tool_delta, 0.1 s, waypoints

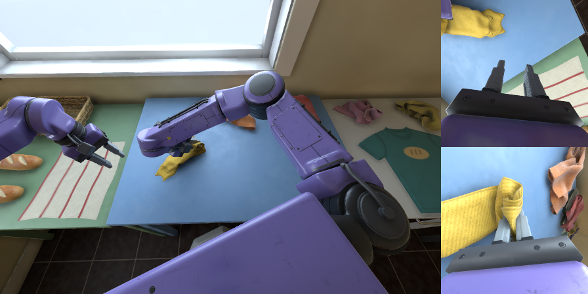R -104 556 376, 46 74 49, 47 -67 58, 12. L -348 471 256, 26 96 1, -70 20 -68, 39. Base. Head -24 57. Camera 1433, 0 84 54, 100 0 0

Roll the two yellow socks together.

R504490503480494510495 L501499501500500500500 B501500500 E501500
